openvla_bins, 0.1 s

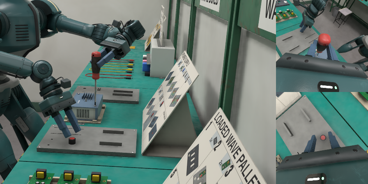R -206 121 1201, 47 88 -2, -45 22 -87, 42. L -148 -107 1400, -67 63 -40, -65 -24 72, 33. Base. Camera 508, 5 -96 -27

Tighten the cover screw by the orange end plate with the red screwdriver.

128 128 128 128 128 128 96 128 120 128 129 124 128 1 128 128 128
